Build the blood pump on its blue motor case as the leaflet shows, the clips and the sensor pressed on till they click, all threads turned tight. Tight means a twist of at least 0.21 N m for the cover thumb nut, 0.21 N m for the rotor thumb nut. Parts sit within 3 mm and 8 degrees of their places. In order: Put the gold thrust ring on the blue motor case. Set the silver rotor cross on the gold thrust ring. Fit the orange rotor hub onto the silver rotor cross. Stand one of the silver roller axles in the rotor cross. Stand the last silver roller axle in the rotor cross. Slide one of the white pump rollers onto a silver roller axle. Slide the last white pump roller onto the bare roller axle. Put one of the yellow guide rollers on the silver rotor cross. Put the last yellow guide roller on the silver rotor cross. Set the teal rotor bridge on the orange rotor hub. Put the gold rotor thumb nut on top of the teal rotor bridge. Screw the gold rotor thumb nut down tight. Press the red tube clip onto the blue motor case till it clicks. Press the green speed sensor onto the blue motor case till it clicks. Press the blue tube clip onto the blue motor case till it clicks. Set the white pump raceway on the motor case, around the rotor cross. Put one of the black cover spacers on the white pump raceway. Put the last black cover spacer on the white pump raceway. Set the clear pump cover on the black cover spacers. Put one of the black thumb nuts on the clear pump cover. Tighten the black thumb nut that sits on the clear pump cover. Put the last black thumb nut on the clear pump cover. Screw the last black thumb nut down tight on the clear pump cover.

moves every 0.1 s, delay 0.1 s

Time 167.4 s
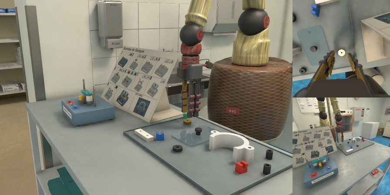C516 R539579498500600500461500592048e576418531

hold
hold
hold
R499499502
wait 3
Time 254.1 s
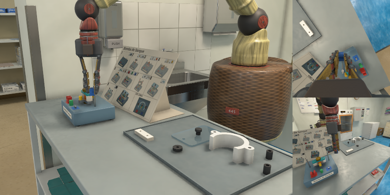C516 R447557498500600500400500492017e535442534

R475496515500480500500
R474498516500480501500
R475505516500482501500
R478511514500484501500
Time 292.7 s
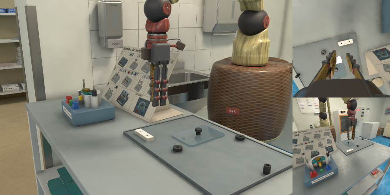C516 R509559464499600501464499593036e568422521

R544509466
R544509466499500499500
R544509466499499499500
R544509466
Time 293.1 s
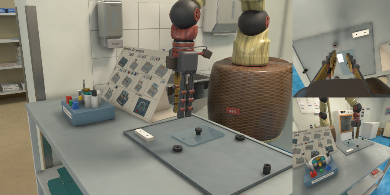C516 R527563450499600501463499593036e575424513

R544509466
R544509466
R544510466
R544510466499499499500
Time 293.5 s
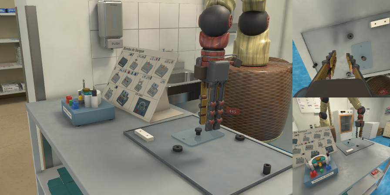C516 R546568435499600501462499592036e583427504

R543509466
R543509467
R542509468
R539510470
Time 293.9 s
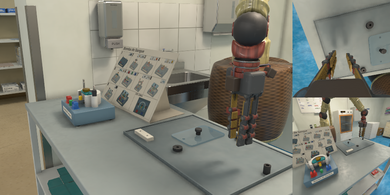C516 R561572422499600501461499592036e591432495

R533510475
R525508480
R516507488
R509506494
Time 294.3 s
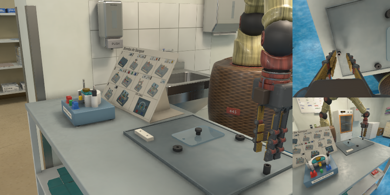C516 R575577411499600501461499592036e597438487

R504505499
R501502501
R500500501
hold
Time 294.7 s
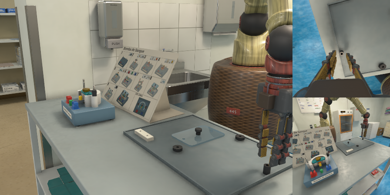C516 R578579409500600500461499592036e598440486

hold
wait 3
R498498503
hold
hold
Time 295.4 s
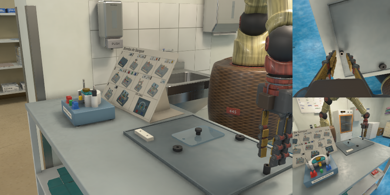C516 R578579409500600500461500592036e598440486

hold
hold
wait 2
R500505502500499500500
R500511502
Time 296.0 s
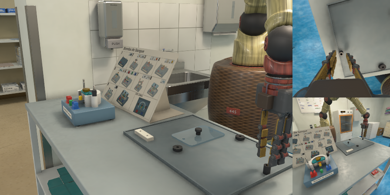C516 R577579409500600500461500592036e598440486

R500515502
R500513501499500500500
R500510501
R500506502
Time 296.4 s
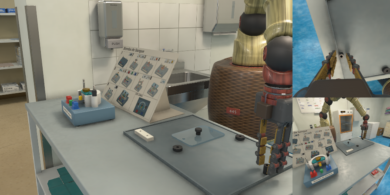C516 R578586409500600500460500592036e598443484

hold
hold
R500498502500500500471
hold
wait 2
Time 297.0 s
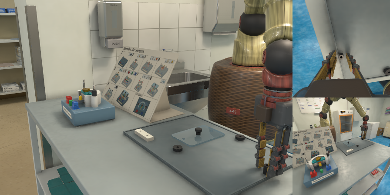C516 R578587410500600500460500592036e597444483

hold
hold
hold
hold
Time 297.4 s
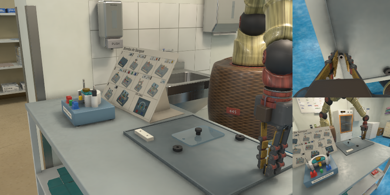C516 R578587410500600500460500592020e597444483

hold
hold
hold
hold
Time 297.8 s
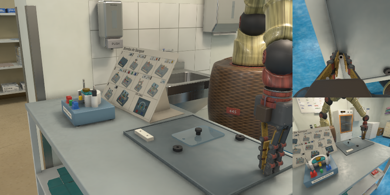C516 R578587410500600500460500592015e597444483

R499492501
R497485503
R489479511
R479477521
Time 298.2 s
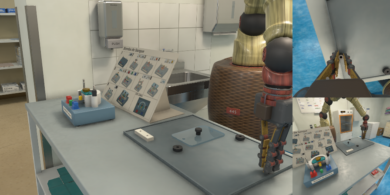C516 R577586410500600500460500592015e597443484

R468478530
R462481536
R459485539501501500500
R458486539
